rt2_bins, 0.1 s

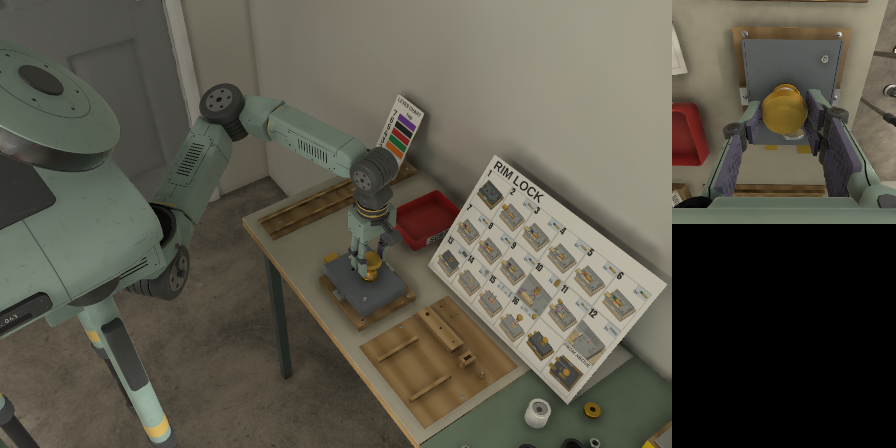R 620 -179 104, 0 0 -100, -100 10 0, 45. Base. Camera 21 -814 1106, 43 55 -72, 77 -63 -1

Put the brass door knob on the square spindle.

0 128 128 128 128 128 128 135 128 128 128
